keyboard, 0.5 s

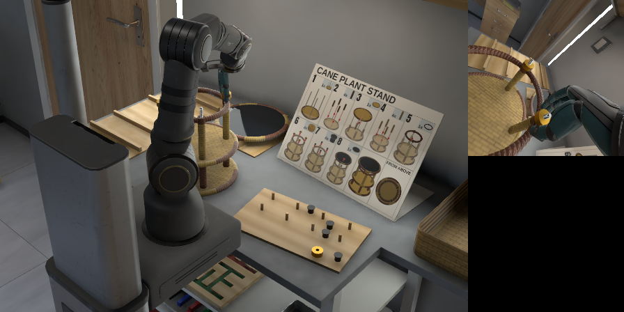R -18 760 1512, 1 100 -1, -14 1 99, 34, tips 13 16 105, 18 63 105, 3 62 105. Base. Camera 1005, 0 53 84, 100 -1 0

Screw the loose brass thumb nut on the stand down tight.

> r1 q60 x1
